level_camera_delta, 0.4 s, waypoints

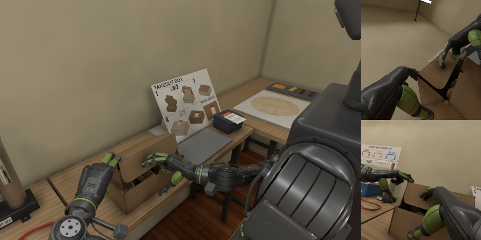R -74 493 508, -82 58 -3, -52 -71 48, 87, tips 15 -4 125, 24 98 125, 6 98 125, -10 40 66, -22 39 59. L -199 463 486, -6 60 80, -19 78 -59, 88, tips 15 5 124, 23 -99 125, 6 -98 125, -10 -40 66, -21 -39 60. Base. Camera 1412, 1 49 87, 100 -2 0

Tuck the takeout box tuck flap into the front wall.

R504523491500500500501t500500500i500500500m499501500r500500500l500500500 L509522489495501505499t500500500i500501500m500500500r500500500l500500500
